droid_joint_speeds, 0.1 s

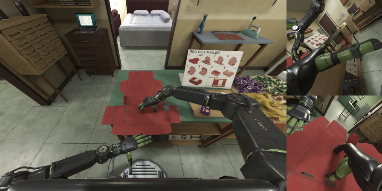R joints 70 31 -94 85 101 -44 -47, 465 -35 816, 1 2 -100, 3 100 2, 86, tips 15 -4 124, 24 97 125, 7 98 125, -9 40 66, -21 39 59. L joints 5 47 -66 108 134 -5 -112, 253 25 722, 20 -49 -85, -31 79 -53, 96, tips 122 -1 31, 27 -143 96, 4 -154 101, -18 -144 98, -39 -125 83. Torso joints 433. Base. Head 0 49. Camera 98 0 1400, 66 0 -75, 0 -100 0

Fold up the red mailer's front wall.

[0.00, 0.00, 0.00, -0.01, 0.00, 0.00, -0.01, 0.26, 0.000, 0.000, 0.000, 0.000, 0.000, 0.000, 0.000, 0.000, 0.000, 0.000, 0.000, 0.000, 0.000, 0.000, 0.000, 0.65, 0.18, -0.75, 0.44, 0.06, 0.57, 0.27, 0.00, 0.000, 0.000, 0.000, 0.000, 0.000, 0.000, 0.000, 0.000, 0.000, 0.000, 0.000, 0.000, 0.000, 0.000, 0.000, 0.000, 0.000, 0.000, 0.00, 0.00, 0.00]
